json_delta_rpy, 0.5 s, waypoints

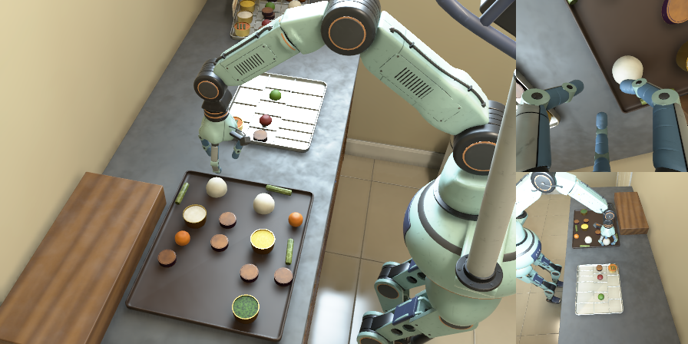R 562 87 75, -1 -1 -100, 71 71 -1, 58, tips 0 -37 147, 32 18 146, -32 18 146. Base. Camera 55 933 1067, 29 -62 -73, -91 -42 -1

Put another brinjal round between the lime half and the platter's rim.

{"arm": {"position": {"x": -2.2, "y": 198.4, "z": -0.2}, "rotation": {"roll": 0.1, "pitch": -0.5, "yaw": -23.9}, "grip": 0.41, "thumb": {"thumb_x": 0.0, "thumb_y": 0.3, "thumb_z": -0.1}, "index": {"index_x": 0.1, "index_y": 0.0, "index_z": -0.1}, "middle": {"middle_x": 0.4, "middle_y": 0.2, "middle_z": -0.2}}, "base": {"forward": -0.1, "left": 0.0, "turn_left": 0.0}}
